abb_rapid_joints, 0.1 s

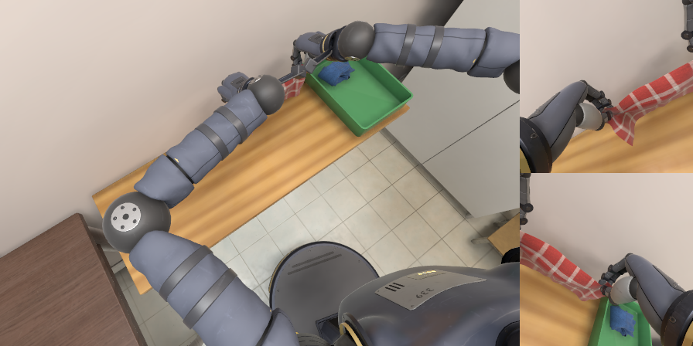R joints 100 20 -107 75 69 -47 52, 699 -33 157, 11 3 -99, 95 29 12, 0, tips 13 42 122, 23 51 124, 5 53 124, -10 43 56, -22 42 51. L joints 93 35 -93 97 49 -80 83, 642 156 157, 11 3 -99, -95 -28 -11, 0, tips 15 -44 122, 24 -54 125, 5 -52 124, -10 -43 56, -22 -42 51. Torso joints 637. Base. Camera 228 238 751, 33 -10 -94, -32 -95 -1
T_ROB_R: MoveAbsJ [100.5,19.6,-106.9,75.4,69.4,-47.5,52.2], vmax, fine, tool0;
T_ROB_R: g_MoveTo 0.0;
T_ROB_R: Set_thumb [13.1,41.7,122.4];
T_ROB_R: Set_index [23.0,51.3,124.4];
T_ROB_R: Set_middle [5.2,53.3,123.9];
T_ROB_R: Set_ring [-9.8,42.8,56.2];
T_ROB_R: Set_little [-21.9,42.0,50.8];
T_ROB_L: MoveAbsJ [92.5,34.9,-93.2,96.5,48.7,-80.3,82.5], vmax, fine, tool0;
T_ROB_L: g_MoveTo 0.0;
T_ROB_L: Set_thumb [15.0,-43.9,122.3];
T_ROB_L: Set_index [23.5,-53.7,124.7];
T_ROB_L: Set_middle [4.6,-52.3,123.7];
T_ROB_L: Set_ring [-10.1,-43.0,56.0];
T_ROB_L: Set_little [-21.9,-41.6,51.1];
Set_torso [637.2];
Set_base [0.0,0.0,0.0];

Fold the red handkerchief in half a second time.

T_ROB_R: MoveAbsJ [98.9,21.1,-108.5,78.8,63.7,-45.4,57.7], vmax, fine, tool0;
T_ROB_R: Set_thumb [17.9,63.9,111.9];
T_ROB_R: Set_index [20.3,40.8,119.5];
T_ROB_R: Set_middle [5.3,43.1,118.6];
T_ROB_R: Set_ring [-9.9,43.0,56.1];
T_ROB_R: Set_little [-21.5,42.0,50.7];
T_ROB_L: MoveAbsJ [91.1,35.5,-95.7,99.1,45.2,-79.8,86.8], vmax, fine, tool0;
T_ROB_L: Set_thumb [18.4,-65.0,112.1];
T_ROB_L: Set_index [21.3,-42.3,119.6];
T_ROB_L: Set_middle [5.2,-42.3,118.9];
T_ROB_L: Set_ring [-10.2,-43.1,56.3];
T_ROB_L: Set_little [-21.1,-41.6,51.4];
Set_torso [638.1];
